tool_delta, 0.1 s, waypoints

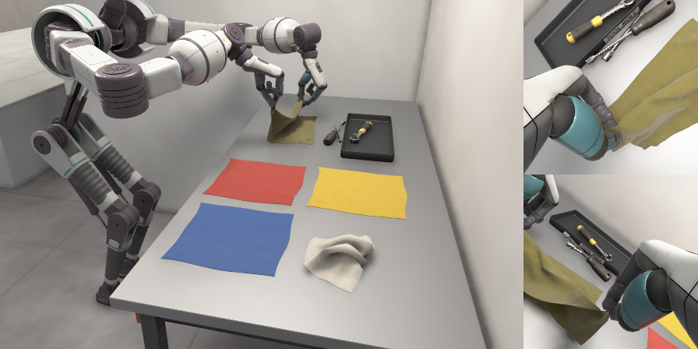R 36 426 1430, 13 99 -1, 99 -13 -6, 0, tips 12 56 149, 27 61 153, 9 56 79. L 167 493 1671, -41 89 18, -81 -45 37, 0, tips 23 -49 152, 26 -68 153, 9 -56 78. Base. Camera 1435, 0 44 90, 100 0 0

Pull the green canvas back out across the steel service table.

R503499510500500500500t512525489i504473485m500500500 L497486504509501500500t502482493i502517493m500501500 B500501500
